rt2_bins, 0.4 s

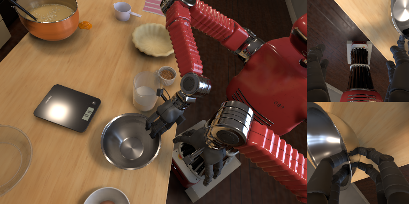R 581 -123 112, 52 0 -85, -85 0 -52, 0, tips 18 -8 146, 18 6 145, -18 5 145, -18 -8 146. L 549 39 197, 0 0 -100, 0 -100 0, 126, tips 18 74 147, 18 -74 147, -18 -74 147, -18 74 147. Camera 839 71 784, -41 -37 -83, -82 55 16

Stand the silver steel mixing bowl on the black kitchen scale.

0 165 98 130 128 127 134 255 128 128 128 128 128 128 128 128 128 128 128 128 128 128 128 128 128 128 0 128 128 128 128 128 128 128 128 128 128 128 128
